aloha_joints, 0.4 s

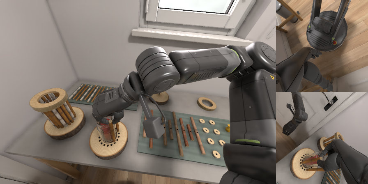R joints 129 47 -91 134 98 -55 18, 348 -45 988, 17 -2 -99, 30 95 3, 0, tips 16 36 124, 16 58 125, 7 45 62, -10 43 56, -22 42 51. L joints 12 62 -43 137 51 -85 -54, 220 262 639, 16 45 -88, 38 79 48, 96, tips 15 12 123, 21 -106 124, 4 -106 125, -13 -107 122, -28 -104 102. Torso joints 181. Base. Head -24 32. Camera 157 -36 1272, 68 -35 -65, -40 -91 7
[0.210, 1.078, -0.749, 2.398, 0.883, -1.485, -0.946, 1.00, 0.015, 0.012, 0.123, 0.021, -0.106, 0.124, 0.004, -0.106, 0.125, -0.013, -0.107, 0.122, -0.028, -0.104, 0.102, 2.247, 0.813, -1.597, 2.343, 1.702, -0.964, 0.316, 0.00, 0.016, 0.036, 0.124, 0.016, 0.058, 0.125, 0.007, 0.045, 0.062, -0.010, 0.043, 0.056, -0.022, 0.042, 0.051, 0.181, 0.000, 0.000, 0.000, -0.423, 0.558]

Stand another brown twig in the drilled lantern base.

[0.209, 1.078, -0.749, 2.398, 0.883, -1.485, -0.946, 1.00, 0.015, 0.012, 0.123, 0.021, -0.106, 0.124, 0.004, -0.106, 0.125, -0.013, -0.107, 0.122, -0.028, -0.104, 0.102, 2.235, 0.813, -1.606, 2.351, 1.679, -0.956, 0.324, 0.00, 0.017, 0.047, 0.121, 0.018, 0.047, 0.122, 0.007, 0.045, 0.062, -0.010, 0.043, 0.056, -0.022, 0.041, 0.051, 0.181, 0.000, 0.000, 0.000, -0.423, 0.558]
